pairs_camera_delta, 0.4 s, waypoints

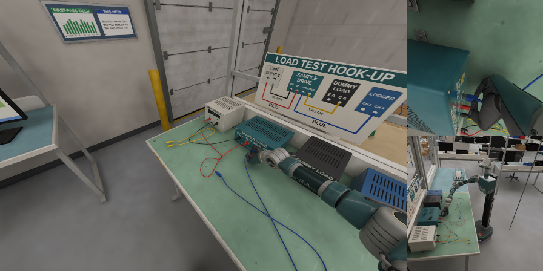R 271 79 773, -20 -52 83, -5 85 53, 2, tips 18 35 106, 18 58 108, 7 46 62, -10 43 55, -22 42 50. Base. Head 20 40. Camera 608, 0 -77 -64

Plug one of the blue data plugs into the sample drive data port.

position x=+4 y=-1 z=+2 grip=-2 thumb thumb_x=+1 thumb_y=+10 thumb_z=-5 index index_x=+2 index_y=-10 index_z=-6 middle middle_x=+0 middle_y=-1 middle_z=+1 ring ring_x=+0 ring_y=+0 ring_z=+0 little little_x=+0 little_y=+0 little_z=+0 | base forward=+0 left=+0 turn_left=+0.0 | head pan=-0.2 tilt=+0.0
